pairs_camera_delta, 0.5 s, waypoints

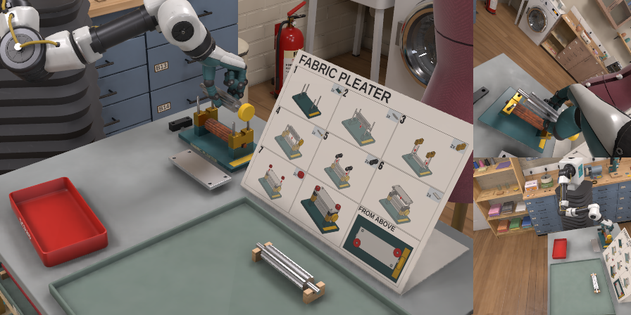R -25 -126 1468, 7 89 45, 78 -33 53, 21, tips 16 29 124, 24 64 125, 7 65 125, -10 42 56, -22 42 51. Base. Camera 786, 0 -85 -52

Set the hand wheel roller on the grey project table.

position x=-35 y=+14 z=-58 rotation rx=-0.6 ry=-3.9 rz=-2.9 grip=-15 thumb thumb_x=+3 thumb_y=+27 thumb_z=-10 index index_x=-2 index_y=-14 index_z=-4 middle middle_x=-1 middle_y=-14 middle_z=-6 ring ring_x=+0 ring_y=+0 ring_z=+0 little little_x=+1 little_y=-1 little_z=+0 | base forward=+0 left=+0 turn_left=+0.0
